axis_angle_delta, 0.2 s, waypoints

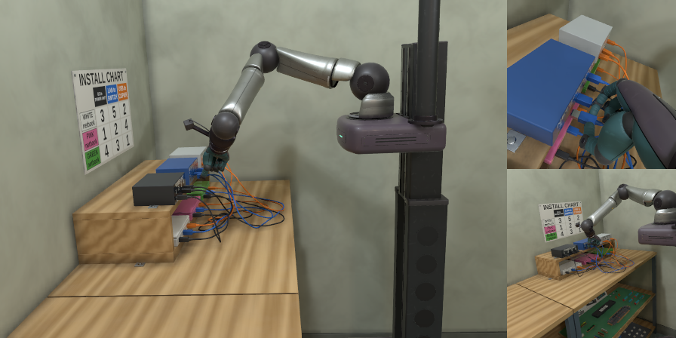R 577 19 150, 38 -6 -92, 1 -100 7, 3, tips 19 33 106, 19 58 108, 7 45 63, -10 43 56, -22 42 51. Base. Camera 341 1432 496, 5 -97 -22, -100 -4 -5

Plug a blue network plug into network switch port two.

position: 0.5 -0.1 0.0; rotation: 0.51 -0.42 0.75 0.1; gripper: 0.0; thumb: 0.2 1.6 -0.9; index: 0.2 -1.7 -1.1; middle: 0.0 0.0 0.0; ring: 0.0 -0.1 0.0; little: 0.1 0.0 0.0
base: 0.0 0.0 0.0
